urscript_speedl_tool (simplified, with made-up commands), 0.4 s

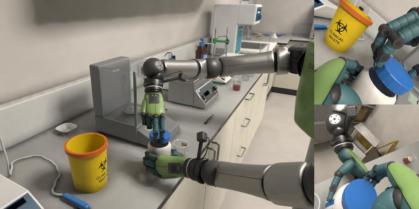R 5 408 740, 1 100 0, 1 0 -100, 60, tips 15 9 125, 24 85 125, 5 83 125, -10 43 56, -22 41 51. L 11 483 734, -24 27 93, 97 -1 25, 71, tips 17 -6 124, 21 -91 126, 4 -91 126, -12 -90 122, -27 -87 109. Camera 1448, 0 38 92, 100 0 0

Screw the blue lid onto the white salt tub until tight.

right: speedl(in_tool([-0.001, 0.001, 0.023, 0.00, 0.00, 0.00]), a=5)
right: rq_move(136)
right: set_thumb([0.000, 0.000, 0.000])
right: set_index([0.000, 0.000, 0.000])
right: set_middle([0.000, 0.000, 0.000])
right: set_ring([0.000, 0.000, 0.000])
right: set_little([0.000, 0.000, 0.000])
left: speedl(in_tool([0.000, 0.000, 0.000, 0.00, 0.00, 0.00]), a=5)
left: rq_move(107)
left: set_thumb([-0.003, 0.002, 0.000])
left: set_index([0.000, 0.000, 0.000])
left: set_middle([0.000, 0.000, 0.000])
left: set_ring([0.000, 0.000, 0.000])
left: set_little([0.000, 0.000, 0.000])
